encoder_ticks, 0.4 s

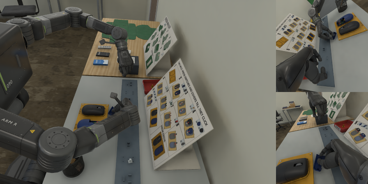R joints 78 17 -94 64 135 -52 -25, 470 70 819, -59 33 -73, 48 88 1, 2, tips 15 34 125, 16 59 125, 7 44 74, -10 40 66, -21 39 60. L joints 89 63 -90 93 113 -58 -46, 496 270 892, -1 0 -100, -38 93 0, 11, tips 17 -28 107, 17 -65 108, 6 -44 74, -10 -40 66, -21 -40 59. Torso joints 250. Base. Camera 525 -576 1493, 6 76 -65, 100 -2 7
2930,2241,980,2777,3589,1454,1763,2,15,34,125,16,59,125,7,44,74,-10,40,66,-21,39,60,3064,2763,1024,3105,3337,1391,1524,11,17,-28,107,17,-65,108,6,-44,74,-10,-40,66,-21,-40,59,250,0,0,2048

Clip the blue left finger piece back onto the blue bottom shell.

2963,2227,938,2783,3584,1454,1790,2,15,34,124,16,59,125,7,44,74,-10,40,66,-21,39,60,3065,2763,1024,3106,3337,1391,1525,11,17,-29,106,17,-65,108,6,-44,74,-10,-40,65,-22,-40,58,250,0,0,2048
